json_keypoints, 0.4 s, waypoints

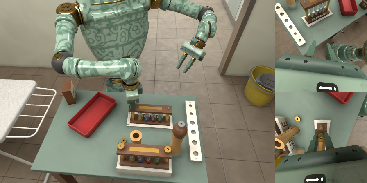R 532 -120 138, 0 0 -100, -97 25 0, 23. L 461 182 174, 17 -62 -77, -97 -26 0, 33. Base. Camera 1024 -295 808, -61 25 -75, 41 91 -3
{"right": {"points": [531.8, -119.7, 257.6, 552.7, -125.2, 137.6, 511.2, -114.3, 137.5]}, "left": {"points": [440.8, 256.3, 265.8, 435.0, 175.1, 173.6, 486.4, 188.8, 173.7]}, "base": [0.0, 0.0, 0.000]}

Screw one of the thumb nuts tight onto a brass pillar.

{"right": {"points": [532.2, -118.5, 256.1, 543.0, -135.7, 136.1, 521.5, -101.7, 136.0]}, "left": {"points": [441.5, 256.6, 265.4, 435.6, 175.5, 173.3, 487.0, 189.2, 173.3]}, "base": [0.1, 0.1, 0.000]}
